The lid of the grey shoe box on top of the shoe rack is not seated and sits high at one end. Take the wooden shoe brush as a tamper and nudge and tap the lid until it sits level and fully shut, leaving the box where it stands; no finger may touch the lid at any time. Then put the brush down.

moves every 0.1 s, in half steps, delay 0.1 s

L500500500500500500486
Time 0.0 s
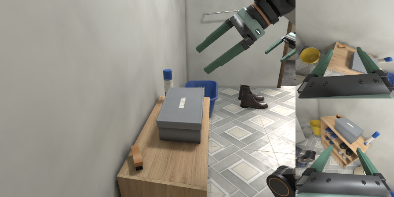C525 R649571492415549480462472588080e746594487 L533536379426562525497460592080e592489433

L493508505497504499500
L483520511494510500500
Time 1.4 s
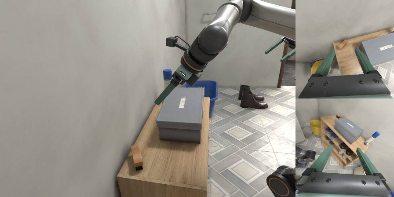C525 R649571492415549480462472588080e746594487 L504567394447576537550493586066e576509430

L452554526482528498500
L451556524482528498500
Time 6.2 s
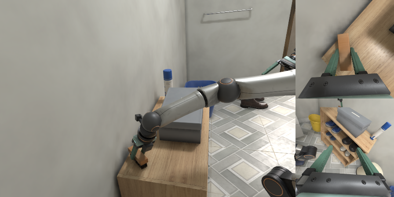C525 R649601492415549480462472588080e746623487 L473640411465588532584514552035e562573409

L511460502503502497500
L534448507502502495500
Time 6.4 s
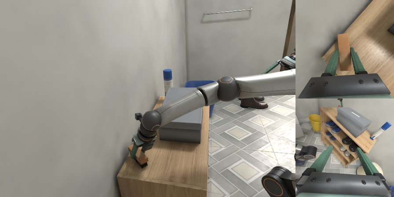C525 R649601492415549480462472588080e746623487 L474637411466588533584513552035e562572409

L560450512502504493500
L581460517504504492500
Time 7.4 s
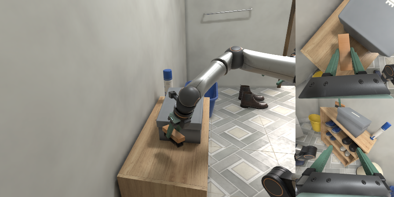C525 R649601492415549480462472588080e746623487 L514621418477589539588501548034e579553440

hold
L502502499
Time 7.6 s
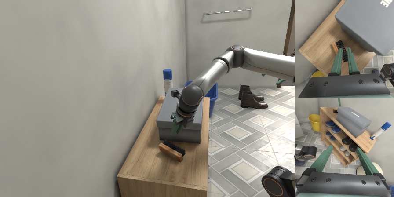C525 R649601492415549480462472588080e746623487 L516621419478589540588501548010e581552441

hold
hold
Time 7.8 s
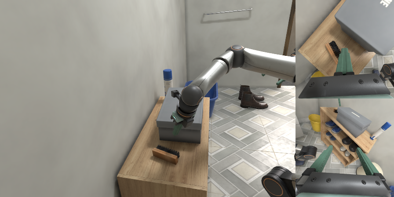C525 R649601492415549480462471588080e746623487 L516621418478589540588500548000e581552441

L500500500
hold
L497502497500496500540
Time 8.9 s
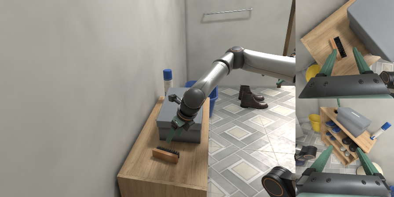C525 R649601492415549480462472588080e746623487 L513624415471590534577500564052e581554442

L491510486499480498500
L490512489500480500500
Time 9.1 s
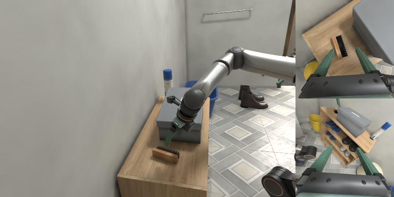C525 R649601492415549480462471588080e746623487 L512625413469590531570500572075e581554442

L490512491500482500500
L491516493499484498500
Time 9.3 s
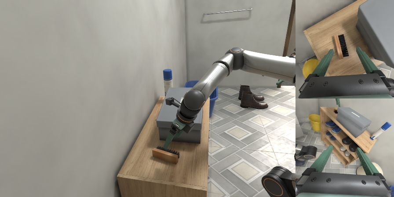C525 R649601492415549480462472588080e746623487 L511626412466590528564500577076e581555442

L487520494499484498500
L484532497500488500500
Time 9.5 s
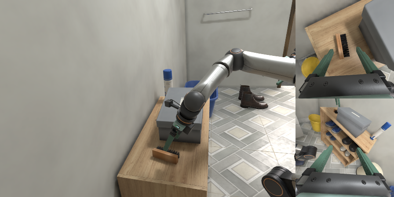C525 R649601492415549480462471588080e746623487 L510627411465590526559500580076e581556442

L479546508
L481550511500498500500
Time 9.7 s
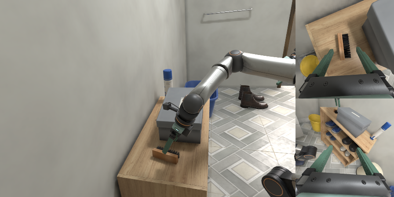C525 R649601492415549480462471588080e746623487 L508631410464590524555500583076e581558442

L484540510
L490524508498500501460
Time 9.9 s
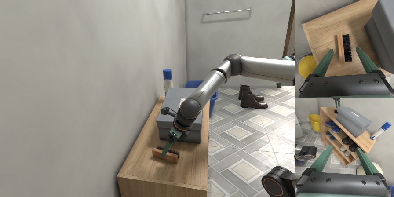C525 R649601492415549480462472588080e746623487 L506635411464590524555500584076e580561441

L495512504500500500460
L499504503500500500460
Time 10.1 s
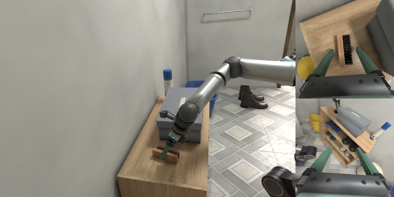C525 R649601492415549480462471588080e746623487 L505639412464590523555500584070e579563441

L500500500500500500460
L500500500500500500460
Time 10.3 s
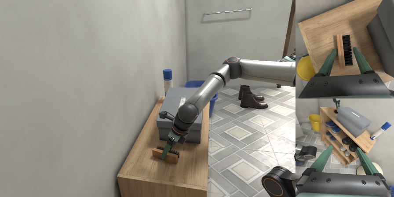C525 R649601492415549480462471588080e746623487 L504640413464590524554500584052e579564441

L500500500500500500490
L500500500500500500490
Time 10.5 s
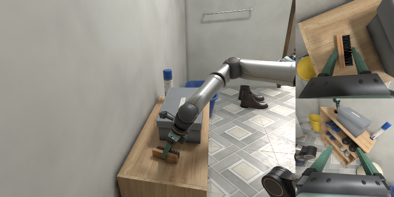C525 R649601492415549480462472588080e746623487 L504640413464590524554500584046e579564441

L500500500500500500490
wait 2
L501486502500508500500
L503472503500516500500
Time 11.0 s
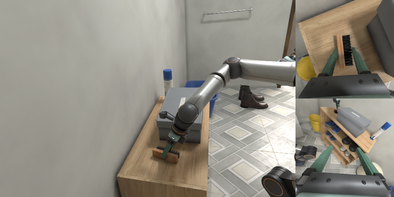C525 R649601492415549480462472588080e746623487 L504640413464590524554500584045e579564441

L508458504498526501500
L515452505498532501500
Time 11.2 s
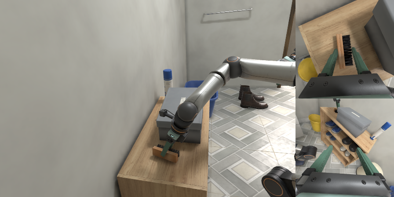C525 R649601492415549480462472588080e746623487 L505637413466590526559500581045e579562440

L521446510500534500500
L526448512500534500500
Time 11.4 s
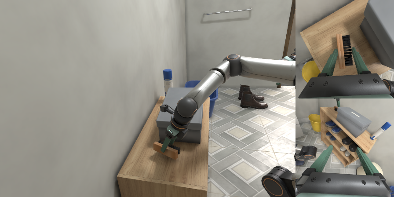C525 R649601492415549480462472588080e746623487 L506632414469590529568501573045e579560440

L531452514500534500500
L533458514499532498500
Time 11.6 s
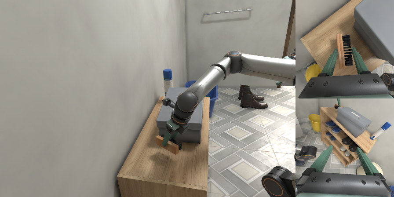C525 R649601492415549480462472588080e746623487 L509626415473590533577500564045e579557440

L528466511499524498500
L518476508500516500500
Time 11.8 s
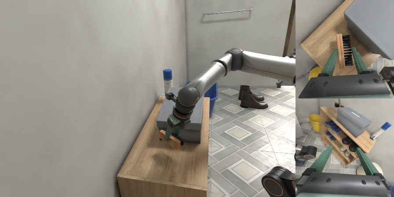C525 R649601492415549480462472588080e746623487 L513621416477591535584500554045e580554441

L508488505500510500500
hold
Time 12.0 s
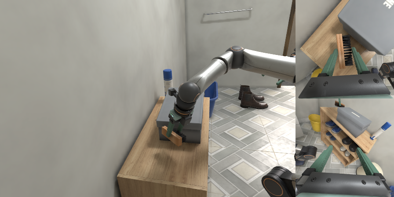C525 R649601492415549480462472588080e746623487 L515618417479591537587500549045e580553441

hold
hold
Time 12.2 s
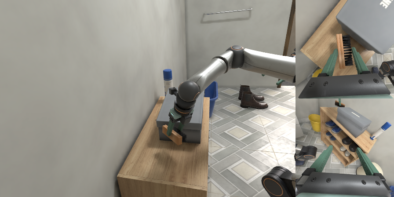C525 R649601492415549480462472588080e746623487 L515618418480591537588500547045e580552441

hold
L506500511501498502500
L510502522
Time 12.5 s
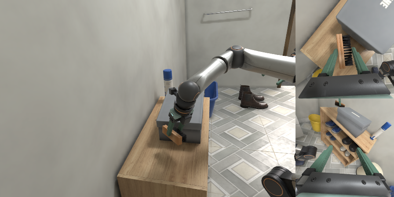C525 R649601492415549480462472588080e746623487 L515618418480591537588500547045e580553441

L510500528
L506500523502500499500
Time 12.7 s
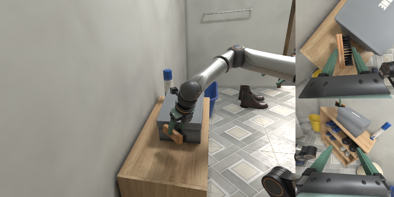C525 R649601492415549480462471588080e746623487 L516618419479591537588501547045e582552443

L505500513
L501498504
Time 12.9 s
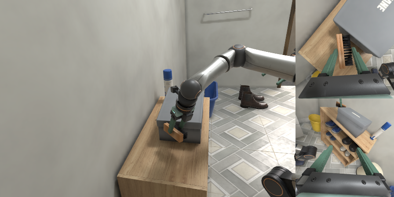C525 R649601492415549480462472588080e746623487 L517618422479590537588500548045e584552444

L498480494
L497458491
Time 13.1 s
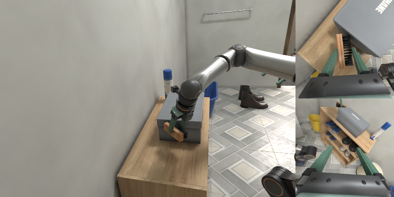C525 R649601492415549480462472588080e746623487 L517618423479590538588500548045e584552444

L499436498
L505426513
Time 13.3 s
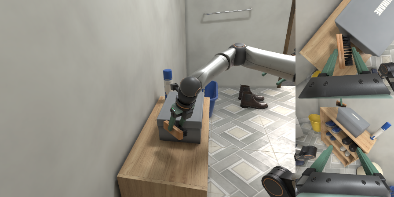C525 R649601492415549480462472588080e746623487 L517616422479590538588500548045e584550444

L516444545
L525476574
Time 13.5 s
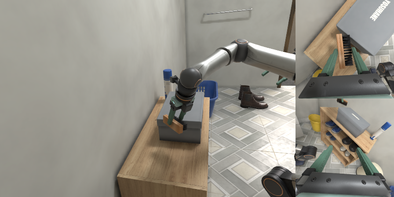C525 R649601492415549480462472588080e746623487 L517608423479590538588500548045e586546444

L528496590
L532502593
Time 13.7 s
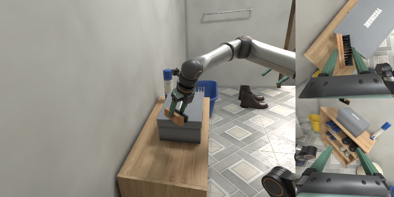C525 R649601492415549480462472588080e746623487 L519603431479590538588500548045e591545448

L531504591
L532506593
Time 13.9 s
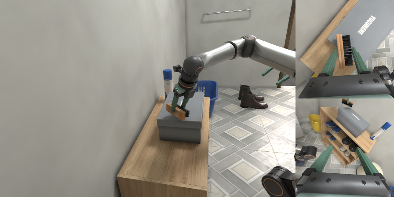C525 R649601492415549480462472588080e746623487 L523603441479590538588500548045e598546452

L532504595
L531504591
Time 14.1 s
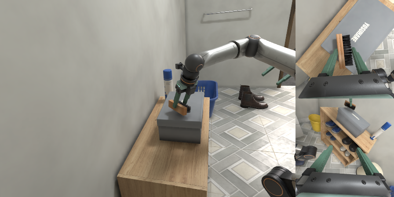C525 R649601492415549480462472588080e746623487 L526604451479590538588500548045e604547456

L530504587
L527504580
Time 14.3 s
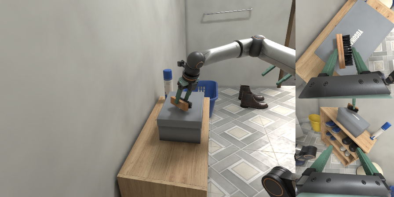C525 R649601492415549480462471588080e746623487 L529604461479590538588501548045e610548459

L521502565
L516500543
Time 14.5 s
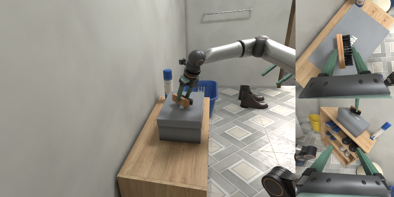C525 R649601492415549480462472588080e746623487 L532605469479590538588501548045e615550460

L508500521
L503500508e499490498
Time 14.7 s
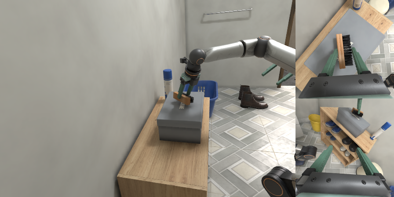C525 R649601492415549480462472588080e746623487 L534605474479590538588501548045e617550461

L500500500499500498500e495492498
hold
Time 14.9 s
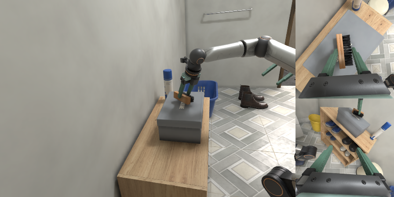C525 R649601492415549480462472588080e746623487 L534605476479590538588501548045e618550461

L500500500
hold
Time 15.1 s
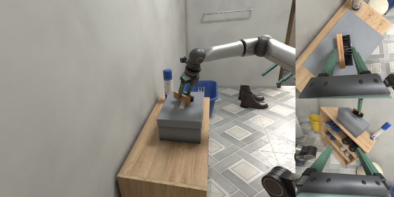C525 R649601492415549480462471588080e746623487 L534605475479590538588500548045e617549461

L500504500
L500510500
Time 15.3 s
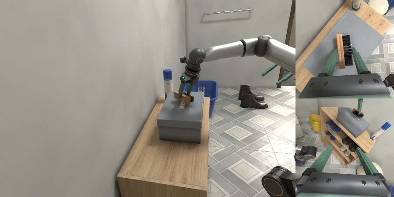C525 R649601492415549480462472588080e746623487 L534605476479590537588500548045e617549461

L500512500
L500510500
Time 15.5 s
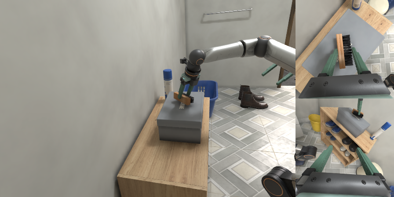C525 R649601492415549480462472588080e746623487 L534606476480590537588500548045e617550461

L500512500
L500512500
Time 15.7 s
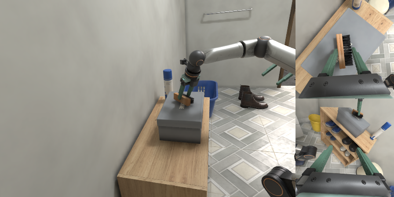C525 R649601492415549480462472588080e746623487 L534607476479590537588500548045e617550461

L500512500
L500510500
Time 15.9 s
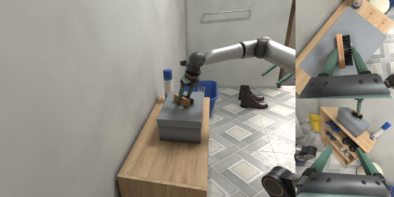C525 R649601492415549480462472588080e746623487 L534609476479590537588500548045e617551461

L500510500
L499510498
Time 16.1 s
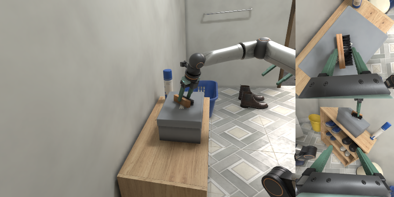C525 R649601492415549480462472588080e746623487 L534610476479590538588500548045e617552461

L499516498
L499520498
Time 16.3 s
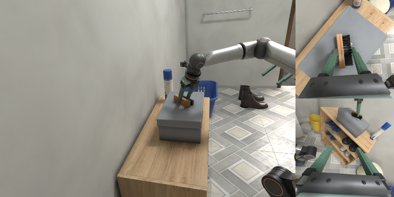C525 R649601492415549480462471588080e746623487 L534610476479590538588500548045e617552461

L500524500
L500528500
